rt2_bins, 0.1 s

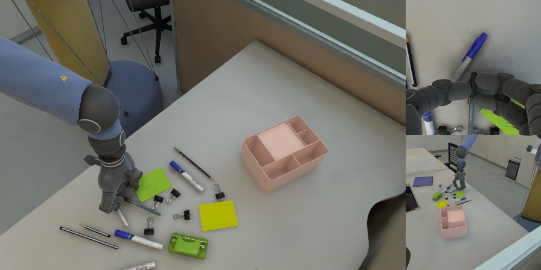R 465 -870 17, -3 -17 -98, 23 96 -18, 4, tips 0 -15 158, 15 12 160, -15 12 161. Camera 735 -1124 817, -9 53 -84, 98 17 1

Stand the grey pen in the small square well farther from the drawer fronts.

0 136 132 138 124 124 141 255 128 128 128 128 128 128 128 128 128
